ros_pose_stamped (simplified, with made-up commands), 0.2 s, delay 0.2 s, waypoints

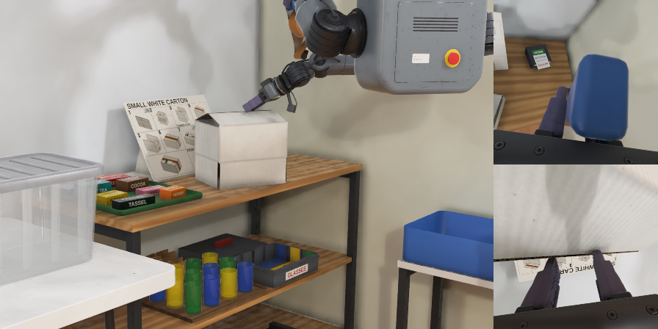R 635 256 259, 54 62 -56, -75 66 1, 45. L 740 74 618, 66 -19 -73, 16 -91 38, 26. Base. Camera -1839 1104 551, 93 -31 -19, -32 -95 1
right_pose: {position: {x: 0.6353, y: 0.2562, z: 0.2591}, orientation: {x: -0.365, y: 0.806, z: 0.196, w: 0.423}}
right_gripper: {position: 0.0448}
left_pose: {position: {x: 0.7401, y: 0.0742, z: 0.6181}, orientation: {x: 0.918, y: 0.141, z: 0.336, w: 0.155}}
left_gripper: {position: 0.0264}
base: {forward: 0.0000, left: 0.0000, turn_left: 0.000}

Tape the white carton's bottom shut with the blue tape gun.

right_pose: {position: {x: 0.6330, y: 0.2572, z: 0.2500}, orientation: {x: -0.338, y: 0.815, z: 0.185, w: 0.432}}
right_gripper: {position: 0.0410}
left_pose: {position: {x: 0.7396, y: 0.0742, z: 0.6198}, orientation: {x: 0.919, y: 0.141, z: 0.334, w: 0.156}}
left_gripper: {position: 0.0004}
base: {forward: 0.0001, left: -0.0001, turn_left: 0.000}
